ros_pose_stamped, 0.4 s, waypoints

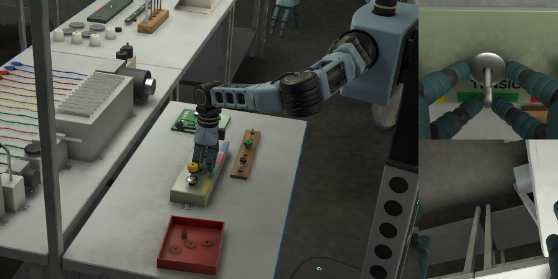R 426 -204 285, 0 0 -100, 0 100 0, 112, tips 19 -66 131, 19 66 131, -19 66 131, -19 -66 131. L 376 437 59, 0 0 -100, 26 -96 0, 27, tips 18 21 131, 19 -22 131, -19 -13 128, -19 10 128. Base. Camera -331 1830 981, 40 -79 -47, -88 -48 6
right_pose: {position: {x: 0.4258, y: -0.2043, z: 0.2846}, orientation: {x: 0.000, y: -1.000, z: 0.000, w: 0.001}}
right_gripper: {position: 0.1117}
right_thumb: {thumb_x: 0.0186, thumb_y: -0.0658, thumb_z: 0.1312}
right_index: {index_x: 0.0186, index_y: 0.0657, index_z: 0.1312}
right_middle: {middle_x: -0.0186, middle_y: 0.0657, middle_z: 0.1312}
right_ring: {ring_x: -0.0186, ring_y: -0.0657, ring_z: 0.1312}
left_pose: {position: {x: 0.3760, y: 0.4367, z: 0.0587}, orientation: {x: -0.991, y: -0.133, z: 0.000, w: 0.001}}
left_gripper: {position: 0.0271}
left_thumb: {thumb_x: 0.0183, thumb_y: 0.0209, thumb_z: 0.1310}
left_index: {index_x: 0.0186, index_y: -0.0224, index_z: 0.1314}
left_middle: {middle_x: -0.0186, middle_y: -0.0127, middle_z: 0.1282}
left_ring: {ring_x: -0.0186, ring_y: 0.0104, ring_z: 0.1280}
base: {forward: 0.0000, left: 0.0000, turn_left: 0.000}

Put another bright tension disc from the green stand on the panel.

right_pose: {position: {x: 0.4259, y: -0.2041, z: 0.2845}, orientation: {x: 0.000, y: -1.000, z: 0.000, w: 0.000}}
left_pose: {position: {x: 0.3757, y: 0.4366, z: 0.0725}, orientation: {x: -0.991, y: -0.133, z: 0.000, w: 0.001}}
left_gripper: {position: 0.0421}
left_thumb: {thumb_x: 0.0183, thumb_y: 0.0287, thumb_z: 0.1311}
left_index: {index_x: 0.0186, index_y: -0.0296, index_z: 0.1311}
left_middle: {middle_x: -0.0186, middle_y: -0.0240, middle_z: 0.1302}
left_ring: {ring_x: -0.0186, ring_y: 0.0237, ring_z: 0.1300}
base: {forward: 0.0000, left: -0.0001, turn_left: 0.000}
